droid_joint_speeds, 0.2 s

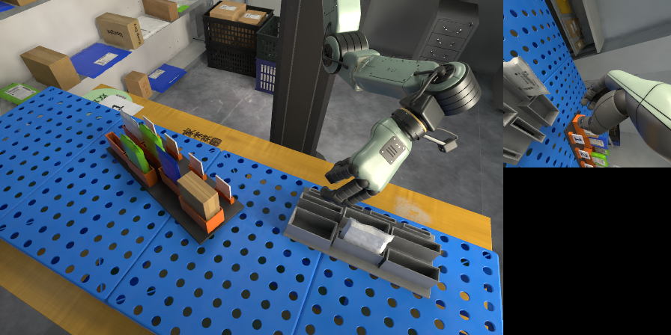R joints -33 29 85 -50 -99 17, 650 162 294, -10 -56 -82, 98 -19 1, 25, tips 19 34 149, 31 78 149, 8 79 150, -13 48 80. Torso joints 730. Camera 1048 94 774, -62 -18 -76, -29 96 1

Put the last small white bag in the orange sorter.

[-0.31, 0.48, -0.99, -0.04, 0.11, 0.52, 0.79, 0.000, 0.000, 0.000, 0.000, 0.000, 0.000, 0.000, 0.000, 0.000, 0.000, 0.000, 0.000, 0.000]
